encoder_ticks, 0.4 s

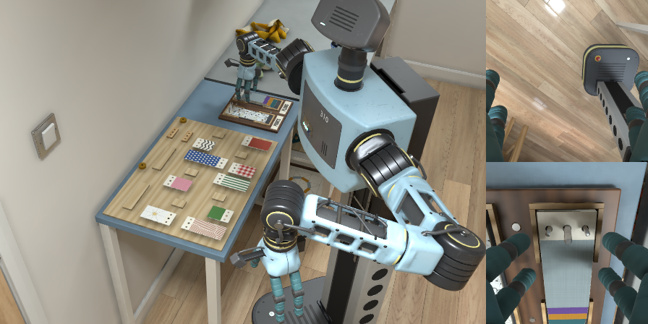R joints -34 37 72 60 43 -85 57, 24 -722 42, -1 -2 -100, -66 -75 2, 61, tips 19 -39 131, 19 38 131, -19 38 131, -19 -38 131. L joints 151 79 -131 113 107 -105 122, 384 369 397, 0 0 -100, 0 -100 0, 112, tips 19 66 131, 19 -66 131, -19 -66 131, -19 66 131. Torso joints 790. Base. Camera 676 936 1288, -27 -69 -67, -94 35 2
1656,2466,2871,2730,2538,1083,2693,61,19,-39,131,19,38,131,-19,38,131,-19,-38,131,3770,2950,562,3332,3267,857,3435,112,19,66,131,19,-66,131,-19,-66,131,-19,66,131,790,0,0,2048

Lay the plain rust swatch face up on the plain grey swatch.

1600,2354,2888,2988,2554,990,2792,63,19,-40,131,19,39,131,-19,39,131,-19,-39,131,3770,2950,562,3331,3267,857,3435,112,19,66,131,19,-66,131,-19,-66,131,-19,66,131,789,0,0,2048
